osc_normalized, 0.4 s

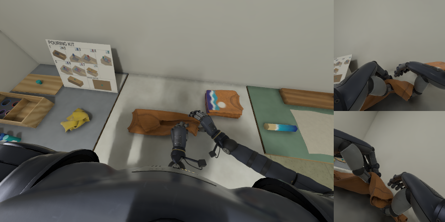R 402 -94 56, 41 67 -62, 56 35 75, 57, tips 15 11 125, 21 83 125, 4 83 125, -12 84 122, -27 86 109. L 352 -64 84, 72 -30 -62, -69 -34 -64, 0, tips 15 -37 126, 21 -53 126, 4 -50 126, -13 -47 122, -27 -49 109. Base. Head 8 60. Camera 116 9 638, 49 7 -87, 14 -99 0

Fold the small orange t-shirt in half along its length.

[-0.020, -0.022, 0.058, -0.082, -0.140, 0.182, -0.06, 0.001, 0.024, 0.001, 0.001, -0.017, 0.000, 0.000, -0.018, 0.000, 0.000, -0.027, 0.000, -0.001, -0.030, 0.000, -0.045, 0.007, -0.052, 0.068, 0.001, -0.001, 1.00, 0.000, 0.000, 0.000, 0.000, 0.000, 0.000, 0.000, 0.000, 0.000, 0.000, 0.000, 0.000, 0.000, 0.000, 0.000, 0.000, 0.000, 0.000, 0.000, 0.000]
